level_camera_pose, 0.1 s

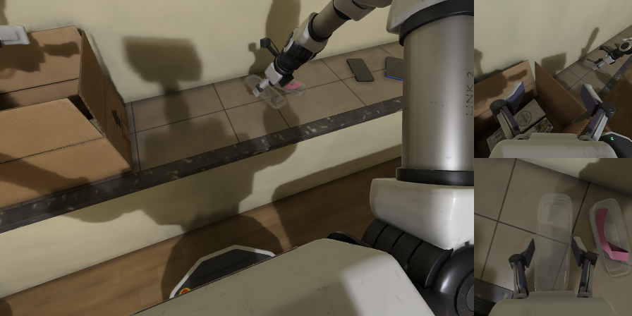R 99 499 614, -31 89 35, 76 1 65, 67. L -388 180 370, 36 40 85, 92 -1 -38, 96. Camera 1161, 0 84 54, 100 0 0
R525625404469589535576501565067 L403545342536540585592499462096

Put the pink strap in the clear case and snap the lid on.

R537624415464589529564501576057 L403545343536540585592499462096
